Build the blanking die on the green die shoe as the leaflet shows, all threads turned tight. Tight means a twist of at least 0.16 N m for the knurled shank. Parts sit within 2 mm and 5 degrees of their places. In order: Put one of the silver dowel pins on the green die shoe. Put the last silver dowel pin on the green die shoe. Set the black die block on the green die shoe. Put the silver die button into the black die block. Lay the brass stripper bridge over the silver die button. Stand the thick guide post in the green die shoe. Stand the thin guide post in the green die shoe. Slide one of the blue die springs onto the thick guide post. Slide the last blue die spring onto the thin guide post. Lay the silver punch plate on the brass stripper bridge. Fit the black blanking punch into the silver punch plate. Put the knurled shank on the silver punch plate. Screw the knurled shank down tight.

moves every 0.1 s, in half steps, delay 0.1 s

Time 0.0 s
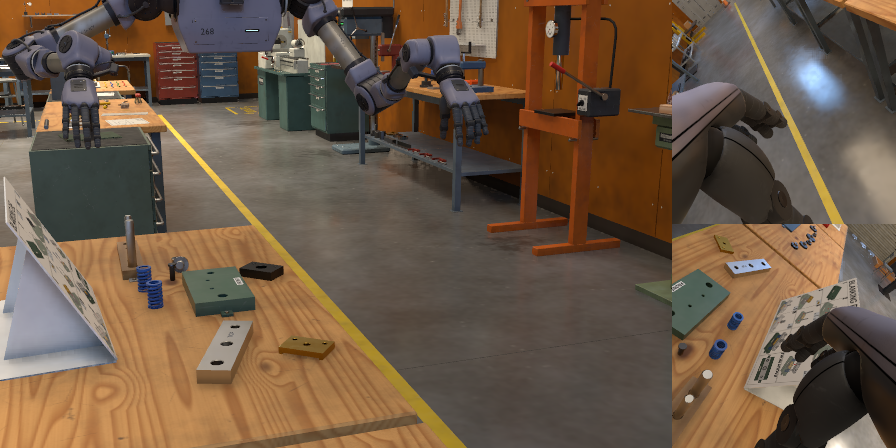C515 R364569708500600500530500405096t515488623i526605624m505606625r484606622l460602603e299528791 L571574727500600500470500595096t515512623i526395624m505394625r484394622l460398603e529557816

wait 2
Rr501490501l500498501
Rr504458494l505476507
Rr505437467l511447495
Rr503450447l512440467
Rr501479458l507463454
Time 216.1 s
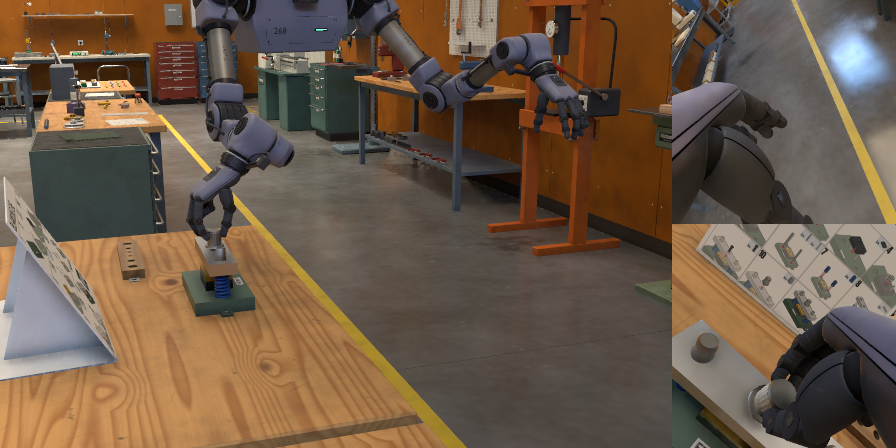C515 R437612659501600500404500473022t514526624i522563625m505563625r488543556l472540551e440562743 L635574749500600500450500587096t515512623i526395624m505394625r484394622l460398603e575557827

R502502501502612501500
R502500501502594501500t502507499i500497499m500497499
R502498501502556501500t500501500i500499500m500499500
R500498500500524500500t500499500i500500499m500500499
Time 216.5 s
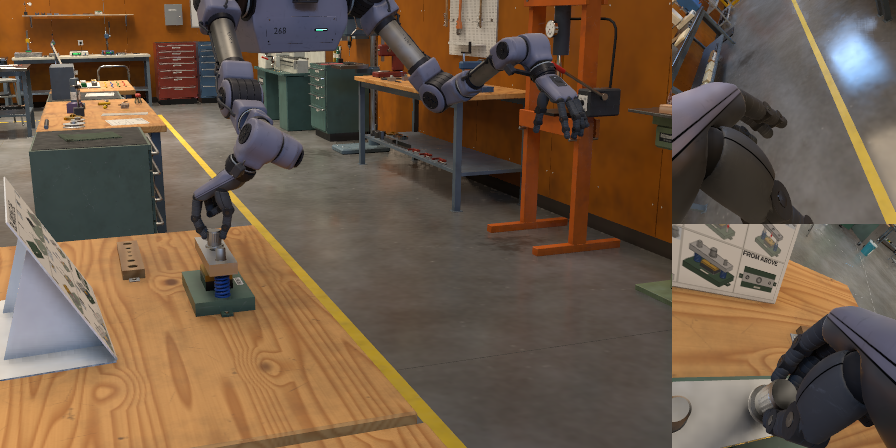C515 R437612659500600500409500541022t514527624i522564625m505564625r488543556l472540551e448545726 L635574749500600500450500587096t515512623i526395624m505394625r484394622l460398603e575557827

Rt500499500i500501500
Rt500499500m500500499
Rt500499500i500501500m500501500
Rt500497500i500502500m500503500
Ri500502500
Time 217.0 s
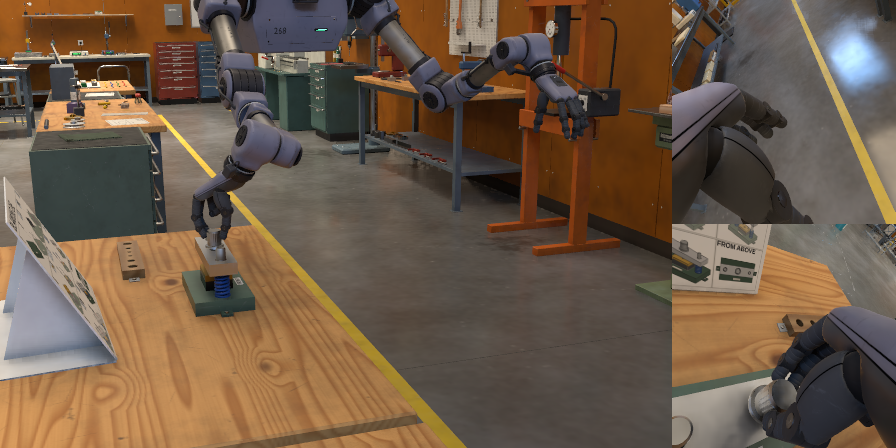C515 R437612659500600500411500546027t513524624i522566625m505566625r488543556l472540551e448544726 L635574749500600500450500587096t515512623i526395624m505394625r484394622l460398603e575557827

R501500498500480500500t501499500i500502500m500502500r500500501l500500501
R501502498500440500500i500502500m500503500r500499505l500499504
R501504503500406500500r500497506l500499504
R500502504500390500500r500499505l500499504
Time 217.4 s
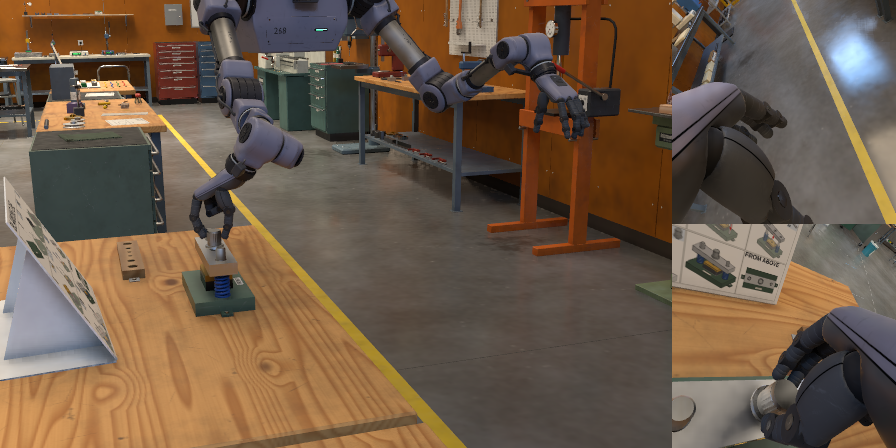C515 R438612659500600500401500511031t514523624i522569625m505570625r488541560l473539554e444555735 L635574749500600500450500587096t515512623i526395624m505394625r484394622l460398603e575557827

R501500503500388500500t501500500i500501500r500499504l500499504
R500500500499384502500r500500504l500499504
R500502500497384501500
R500500500498384499500
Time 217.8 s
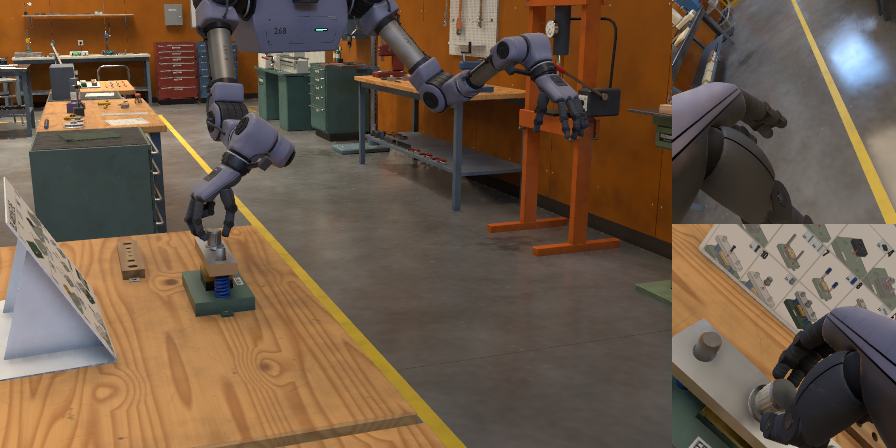C515 R438612659500600501422500437032t515523624i523570625m505570625r489540565l473538559e432568753 L635574749500600500450500587096t515512623i526395624m505394625r484394622l460398603e575557827

R500498500498384499500r500500501l500500501
R500498500498384499500
R500500500499384497500
R500500500499384497500
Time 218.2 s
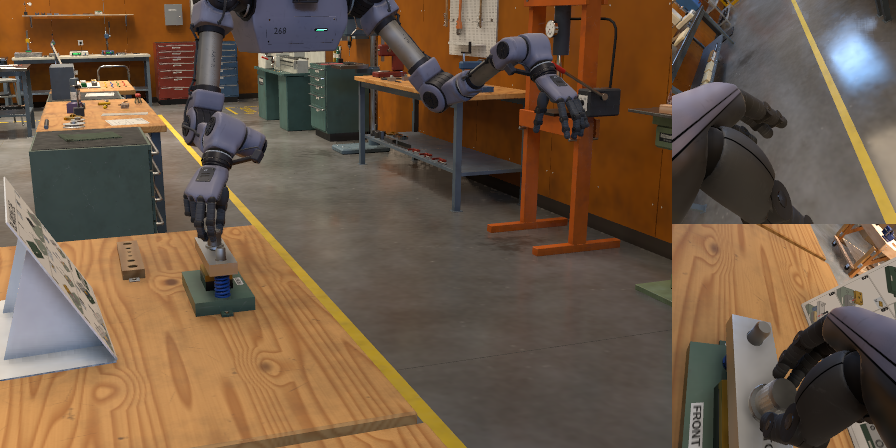C515 R438612659499600501493501400032t515523624i523570625m505570625r489540566l473538560e413571760 L635574749500600500450500587096t515512623i526395624m505394625r484394622l460398603e575557827

R500498500499386497500
R500498500501386498500
R499498497501386498500
R499498497502384497500
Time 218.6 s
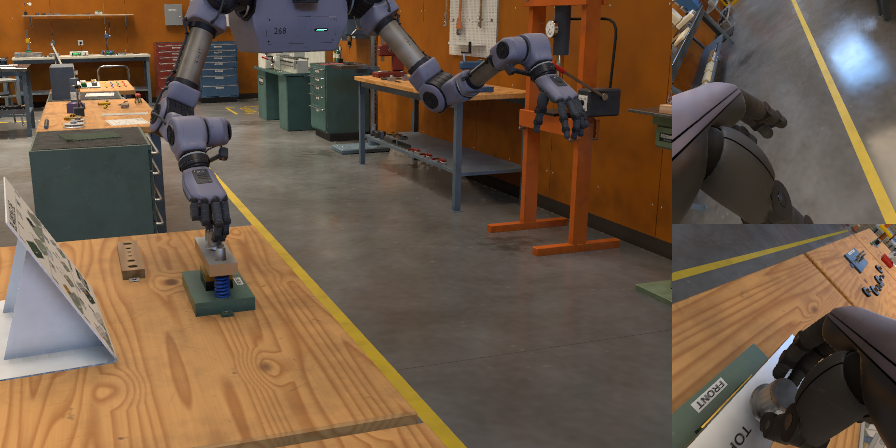C515 R438612660498600500568502427032t515523624i523570625m505570625r489540566l473538560e397563753 L635574749500600500450500587096t515512623i526395624m505394625r484394622l460398603e575557827

R501498498502386497500t500502500m500498500
R501498498502386497500t500505500i500497500m500496500
R501496498502404497500
R501496498502444497500t500504500m500496500
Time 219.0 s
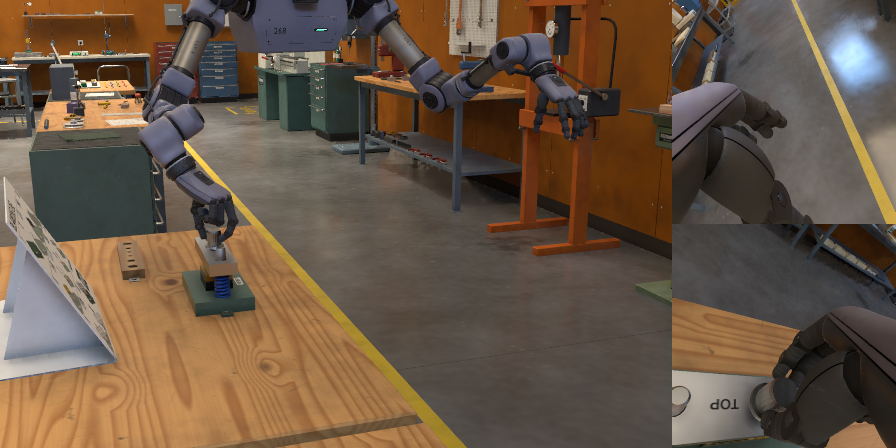C515 R438612659499600499600501494026t515526624i522568625m505567625r489540566l473538560e402555737 L635574749500600500450500587096t515512623i526395624m505394625r484394622l460398603e575557827

R502498501501484498500t500499500i500497500m500496500
Rm500496501
R502500501501506498500i500497501m500496501
Ri500497501m500501500
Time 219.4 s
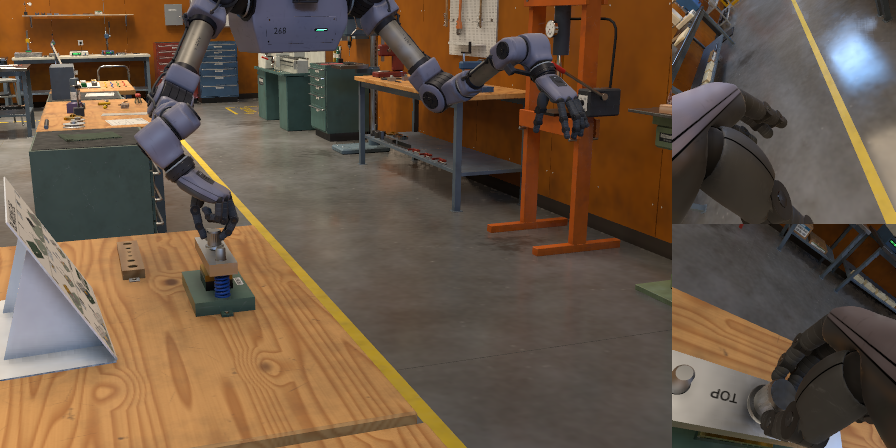C515 R438612659500600500600500500025t515524624i522565625m505563626r489540566l473538560e404554735 L635574749500600500450500587096t515512623i526395624m505394625r484394622l460398603e575557827

R497502501500520500500i500496500
R498502499501560503500t500502500i500498499m500497499
R499502502502594501500t501508499i500496499m500494499r500500499l500500499
R499502502498610499500t501512497i500494498m500492498r500500497l500500497
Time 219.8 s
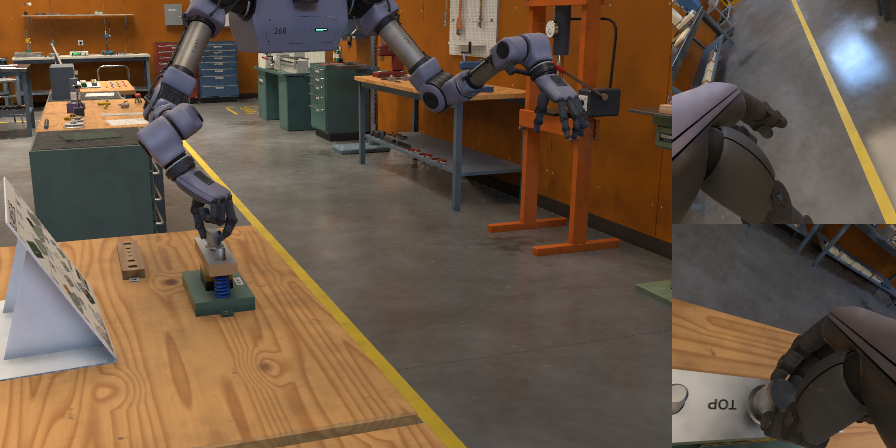C515 R438612659499600501593501464023t514525624i522564625m505563626r489540566l473538559e398558743 L635574749500600500450500587096t515512623i526395624m505394625r484394622l460398603e575557827

R498500499498612499500t502514497i499493498m500492497
R500500500498612499500r500500497l500500498
R500500500497614501500t502512497m500491497r500500497l500500498
R500500500499612502500l500500498
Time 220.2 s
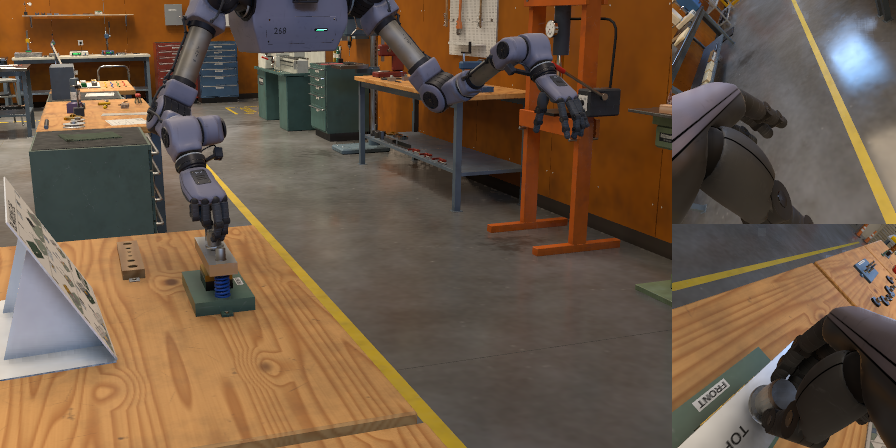C515 R438612659500600501540500409022t515526624i522564625m505563626r489540562l473538556e401567758 L635574749500600500450500587096t515512623i526395624m505394625r484394622l460398603e575557827

R500500500499614502500r500500497l500500498
R500500500499612502500
R500500500499614502500r500501497l500501498
R500500500501614503500
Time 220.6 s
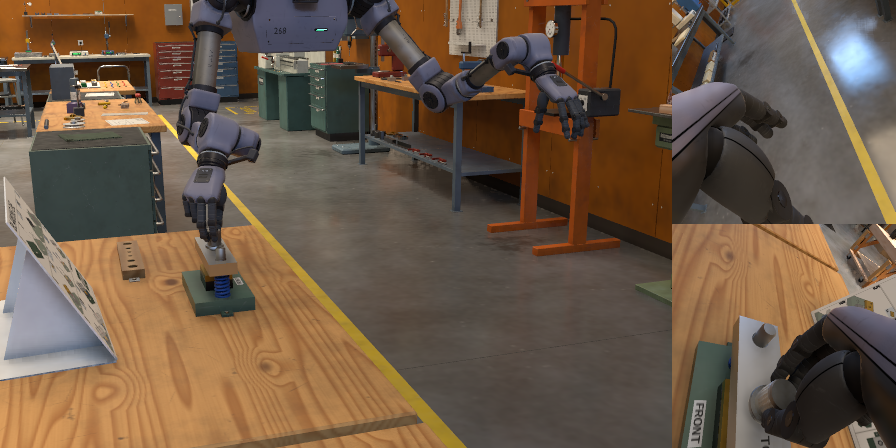C515 R438612659501600500462500407022t515526624i522563625m505562626r488541558l473538554e420571760 L635574749500600500450500587096t515512623i526395624m505394625r484394622l460398603e575557827

R502500501501612503500
R503500499501612503500m500492496r500501498l500501498
R503500499502610501500
R503500499502612501500
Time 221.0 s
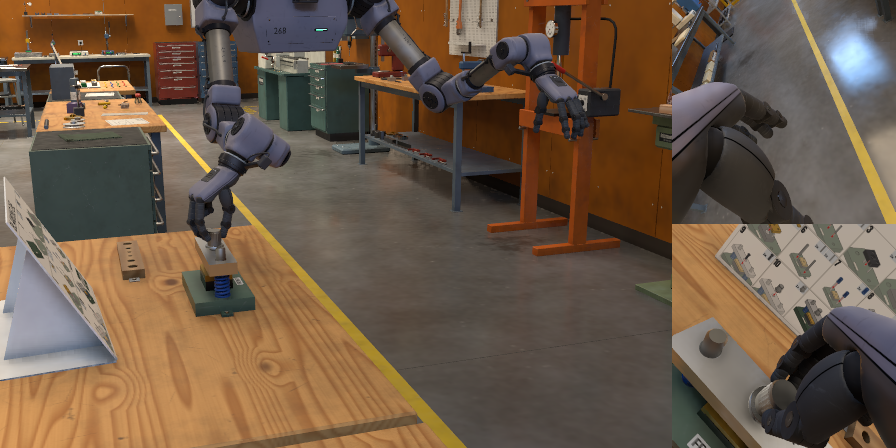C515 R437612659501600499408501461022t514526624i522563625m505562625r488542556l472539552e437565748 L635574749500600500450500587096t515512623i526395624m505394625r484394622l460398603e575557827

R504500500502612501500
R504500500502610501500
R503498499502598501500t502508498i500496499m500494498
R503496499503560499500t501502500i500499500m500498500
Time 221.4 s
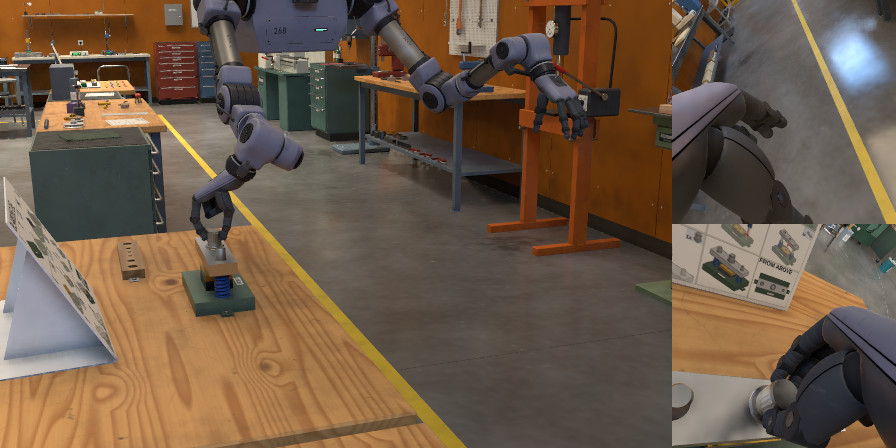C515 R437613659500600499406500535022t514526624i522563625m505563625r488542556l472539551e446549730 L635574749500600500450500587096t515512623i526395624m505394625r484394622l460398603e575557827

R503496499503528499500t500499500i500501500m500499500
R502498501t500499500m500500499
Rt500499500i500501500m500500499
Rt500499500m500500499
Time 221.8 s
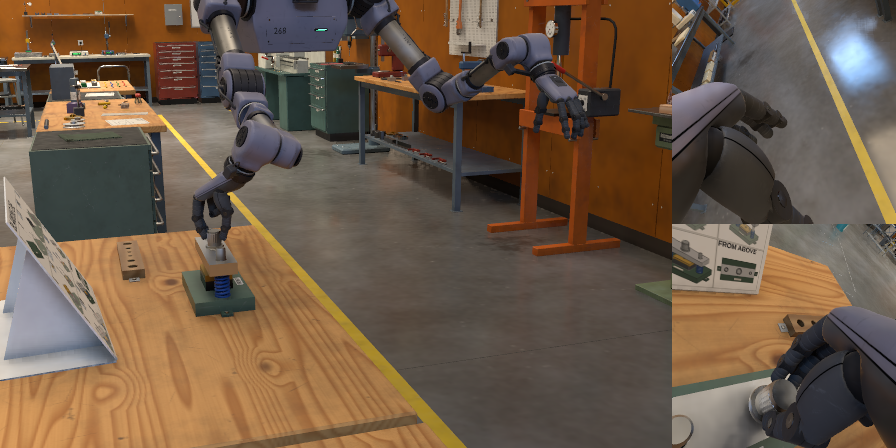C515 R437612659500600500411500546025t513524624i522565626m505565626r488542556l472539551e448544726 L635574749500600500450500587096t515512623i526395624m505394625r484394622l460398603e575557827

Rt500496500i500503500m500503500
Ri500504500m500504500
Rt500498500
Rt501501500i500503500m500504500r500499504l500499503
R501500498500470500500m500502500r500498506l500498505
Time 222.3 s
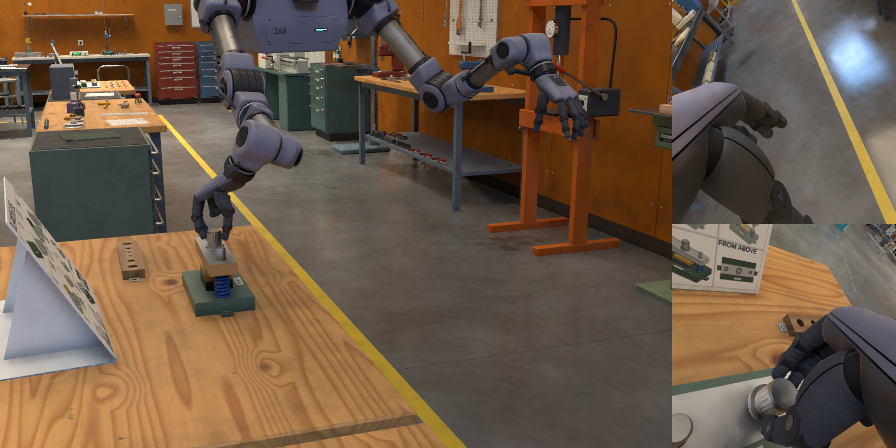C515 R438612659500600500411500546032t513521624i522569626m505569626r488542556l472539551e448544726 L635574749500600500450500587096t515512623i526395624m505394625r484394622l460398603e575557827

R501500498500428500500r500498508l501498505
R500504504500398500500t501501500l500499505
R500502504500388500500r500500504
R500500500499384502500
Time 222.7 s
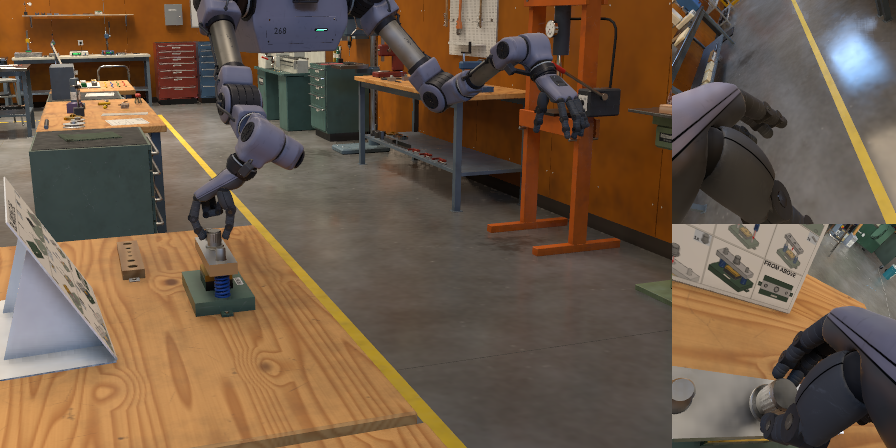C515 R438612659500600500400500496032t515523624i523571626m505570626r489540564l473537558e441561741 L635574749500600500450500587096t515512623i526395624m505394625r484394622l460398603e575557827

R500500500499384502500l500500501
R499500502500384500500
R499500502498382499500
R500498500498382499500
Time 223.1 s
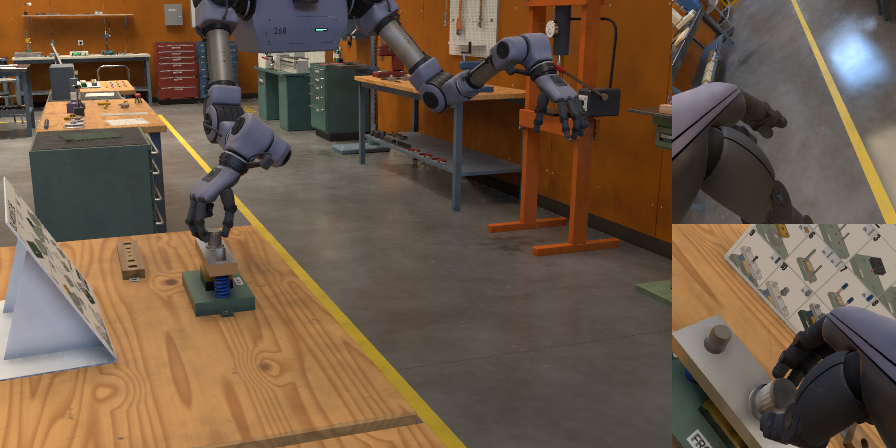C515 R438612659500600501434501424032t515523624i523571626m505570626r489540566l473537559e427570757 L635574749500600500450500587096t515512623i526395624m505394625r484394622l460398603e575557827

R500498500498386499500
R501498498499384497500
R500498500499386497500
R500498500499384497500
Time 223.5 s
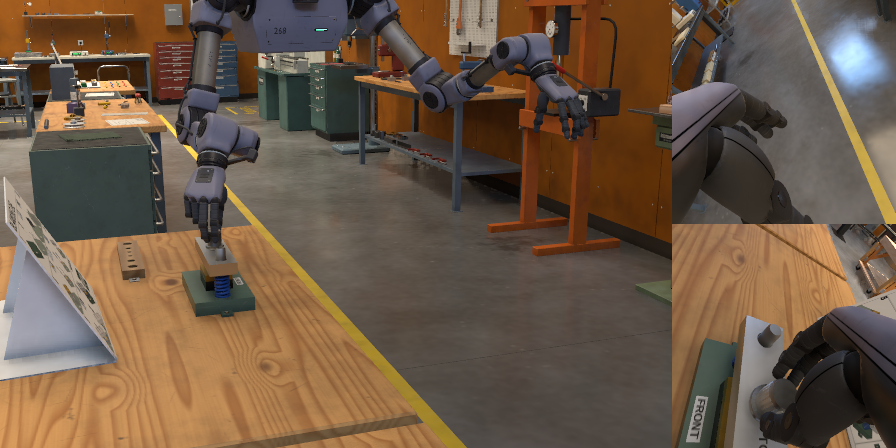C515 R438612659499600501509501400032t515523624i523571626m505570626r489540566l473537559e407569760 L635574749500600500450500587096t515512623i526395624m505394625r484394622l460398603e575557827

R500498500499384497500
R498498499501386498500
R498498499501386498500i500499500m500499500
R498496499502384497500t500503500i500495500m500495500
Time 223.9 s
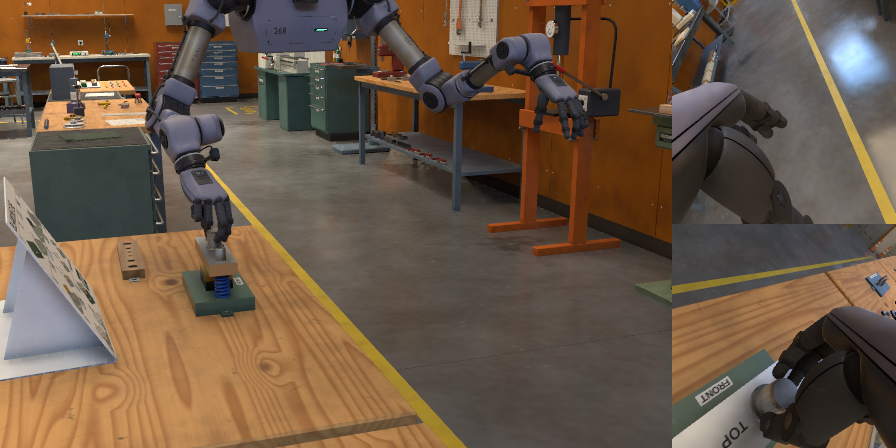C515 R438613659498600500579502438032t515523624i523571626m505570626r489540566l473537559e396560748 L635574749500600500450500587096t515512623i526395624m505394625r484394622l460398603e575557827

R500496500502382497500t500504500i499494500m500494500
R503496499500414496500t500504501i499494500m500494500
R503496499501460498500t500504500i500499499m500494499
R501500503503492499500t500500499m500494500
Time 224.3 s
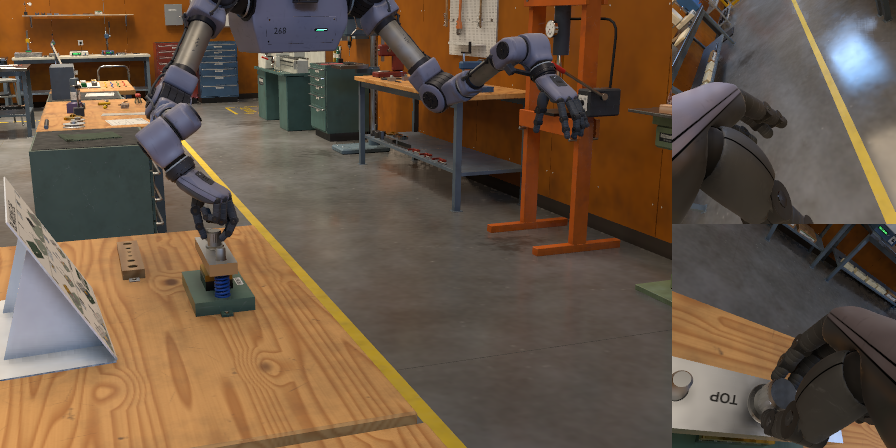C515 R438612659500600499600500501024t515525625i522565626m505564626r489540566l473537559e404554735 L635574749500600500450500587096t515512623i526395624m505394625r484394622l460398603e575557827

Rt500505499i500496499m500498499
R500500500500504500500t501510498i499494499m500497498r500500499l500501499
R500500500500506500500r500500497l500500497
R500500500500532500500t501511498i500495499m500496498
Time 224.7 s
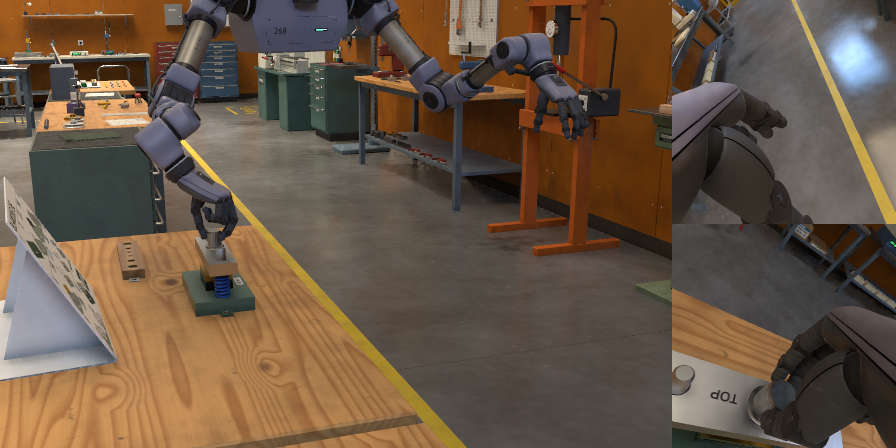C515 R438612659500600500600500501023t515526625i522564625m505563625r489540565l473538559e404554735 L635574749500600500450500587096t515512623i526395624m505394625r484394622l460398603e575557827

R500502500500572500500r500500497l500500498
R499502502500600500500t501511497r500500497l500500498
R500502500498610499500t502512497i499494499m500495498l500500498
R500502500498612499500t502513497i499493498m500494498r500500497l500500498
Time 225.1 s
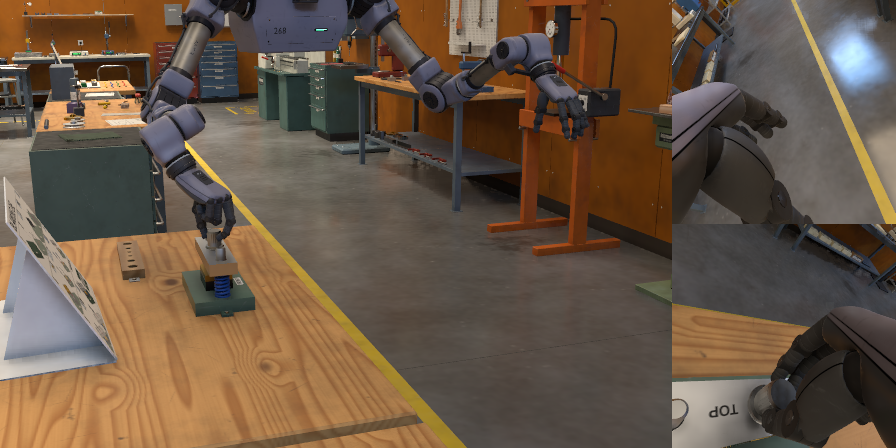C515 R438612659499600501587501450022t514527624i522564625m505563625r489540561l473538555e396561749 L635574749500600500450500587096t515512623i526395624m505394625r484394622l460398603e575557827

R502502501497612501500t502514497i499492498m500493498l500501498
R502502501499612502500r500501497l500501498
R502502501499614502500l500501498
R500502500499612502500t504514496l500501498
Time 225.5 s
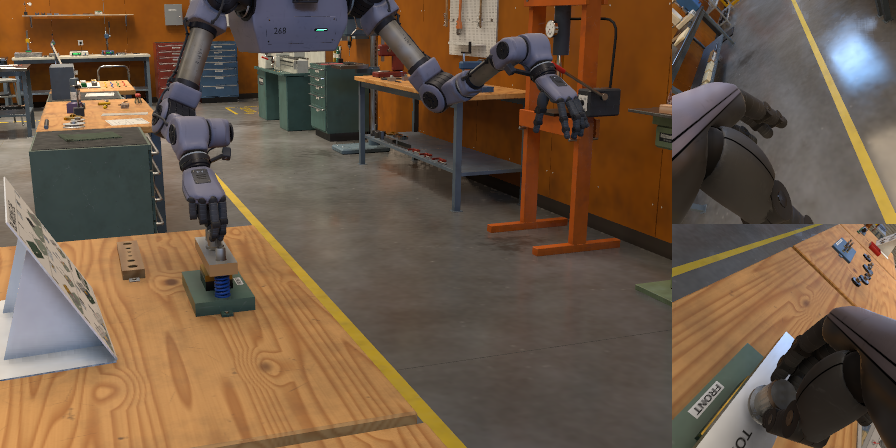C515 R438612659500600501526500404021t513527625i522564625m505563626r488541558l473538553e407569760 L635574749500600500450500587096t515512623i526395624m505394625r484394622l460398603e575557827

R500502500499614502500r500501499
R500502500501614503500
R502502501501614503500
R502502501501614503500
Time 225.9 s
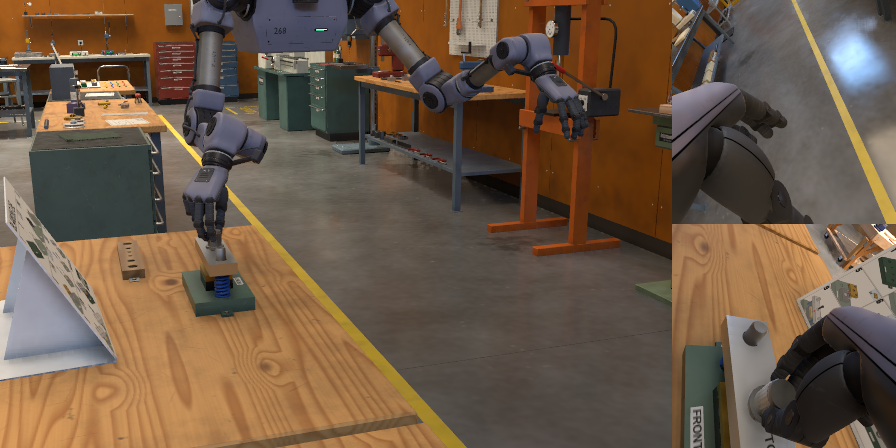C515 R438612659501600500449500414021t515527624i522564625m505562625r488542556l472539551e426570757 L635574749500600500450500587096t515512623i526395624m505394625r484394622l460398603e575557827

R502502501501612503500
R503502499502612501500
R503500499502612501500
R504500500502612501500
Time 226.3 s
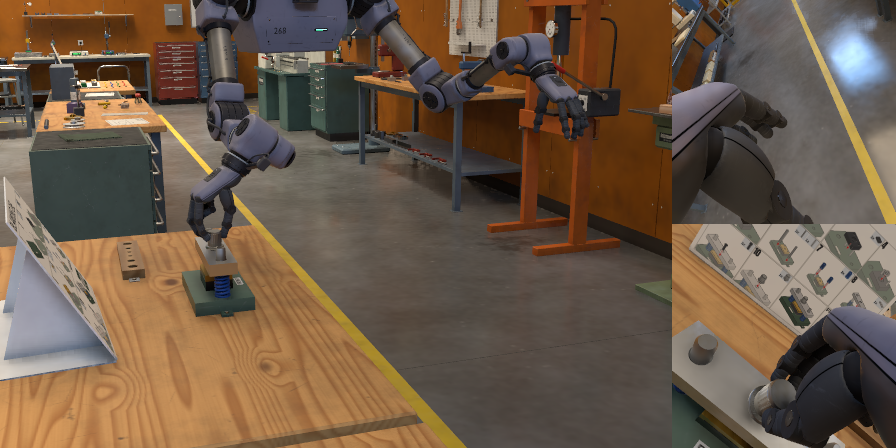C515 R437612659501600499403500476021t514526624i522563625m505562625r488542556l472539551e441561742 L635574749500600500450500587096t515512623i526395624m505394625r484394622l460398603e575557827

R503500499502610501500
R503500499503588499500t502507499i500496499m500497499
R502498501503550499500t500499500i500499500m500499500
R502498501503520499500i500501500m500499500
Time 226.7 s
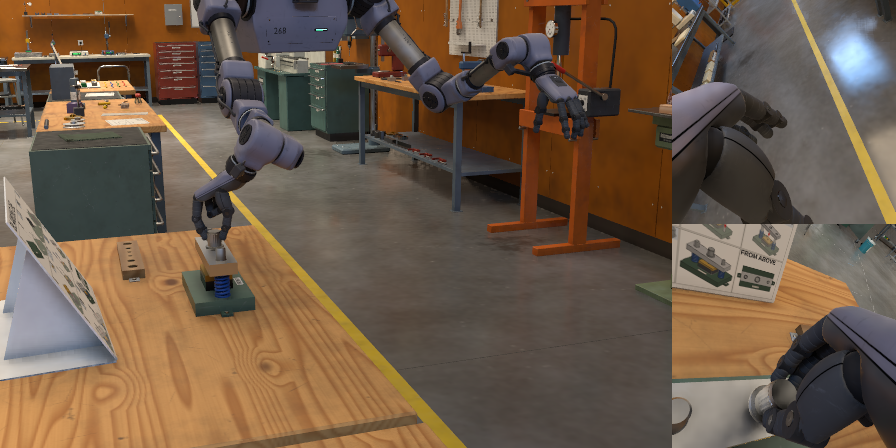C515 R438612659500600499409500542022t514527624i522564626m505564626r488542556l472539551e448546727 L635574749500600500450500587096t515512623i526395624m505394625r484394622l460398603e575557827

Rt500499500m500500499
Rt501499500i500501500
Ri500501500m500501500
R502500501500502500500t500495500i500505500m500505500
Rt500497500i501506500m500507500r500499505l500499504
